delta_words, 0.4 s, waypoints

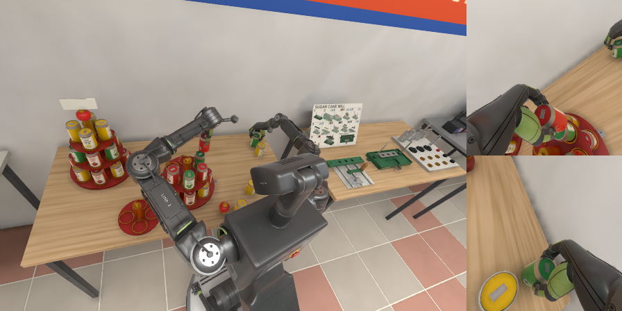R 304 904 1057, 0 100 0, -87 0 50, 46, tips 15 15 124, 23 76 125, 6 76 125, -10 42 58, -21 41 52. L -14 684 750, 0 100 -1, 30 -1 -95, 44, tips 15 -15 124, 23 -74 125, 6 -75 125, -10 -42 58, -22 -41 53. Base. Camera 972, 12 71 69, 99 -17 0

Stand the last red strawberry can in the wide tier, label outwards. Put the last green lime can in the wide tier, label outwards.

R right 0 close 15t500507499i500497500m500497499r500500500l500499501 L left 74 down 13 near 1 ccw 18 tipleft 1 close 15t501494499i500502499m500504499r500500500l501501500 B500500500
